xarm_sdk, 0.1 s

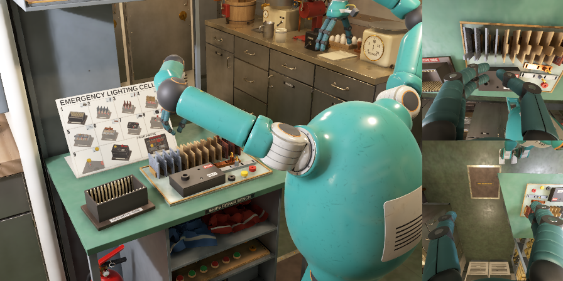R 329 -270 457, 0 0 -100, 0 100 0, 126, tips 0 -75 146, 12 74 147, -12 74 147. L 542 271 183, -1 3 -100, -7 -100 -3, 11, tips 0 15 146, 12 -14 146, -12 -14 146. Base. Camera -717 938 843, 75 -49 -45, -55 -83 -1
right.set_servo_cartesian([328.6, -270.5, 457.0, 180.0, -0.1, 180.0])
right.set_gripper_position(850)
right.move_thumb(0.0, -74.9, 145.6)
right.move_index(11.5, 73.6, 146.7)
right.move_middle(-11.5, 73.6, 146.7)
left.set_servo_cartesian([541.9, 271.0, 182.8, -178.1, 0.7, -4.2])
left.set_gripper_position(77)
left.move_thumb(0.0, 14.9, 145.7)
left.move_index(11.5, -13.5, 146.4)
left.move_middle(-11.5, -13.5, 146.4)
base.move(0.0, 0.0, 0.0)

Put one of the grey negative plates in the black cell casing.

right.set_servo_cartesian([328.5, -270.6, 457.0, 179.9, -0.1, 180.0])
left.set_servo_cartesian([566.2, 262.7, 145.8, -177.8, 0.3, -4.2])
left.set_gripper_position(79)
left.move_thumb(0.0, 15.2, 145.8)
left.move_index(11.5, -13.6, 146.4)
left.move_middle(-11.5, -13.6, 146.4)
